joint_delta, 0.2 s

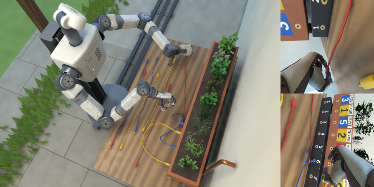R joints 42 12 -40 103 2 -80 -22, 650 -81 147, 56 -48 -67, 65 76 0, 16, tips 17 25 106, 17 68 108, 6 44 74, -10 40 66, -21 39 59. L joints 41 48 -52 95 2 -87 26, 598 439 41, -7 74 -67, -99 -10 0, 3, tips 18 -33 106, 19 -58 108, 6 -45 63, -10 -43 56, -22 -42 51. Torso joints 661. Base. Camera 799 -553 1422, -26 35 -90, 91 40 -10

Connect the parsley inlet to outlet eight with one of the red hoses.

R516485469474470488547501t500499500i500500500m500500500r500500500l500500500 L487536515521516496507497t500496498i501505497m500500501r500500500l500500500 B500500500
